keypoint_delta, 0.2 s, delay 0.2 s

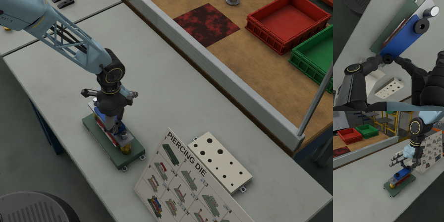R -167 1097 765, 0 100 0, 24 0 97, 32, tips 0 -29 176, 30 125 157, 0 26 178, -30 124 157. Base. Camera 2118, 0 80 59, 100 0 0

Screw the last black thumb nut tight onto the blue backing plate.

R499502499515500520487500482t500507498i500496504m500491498r500496504
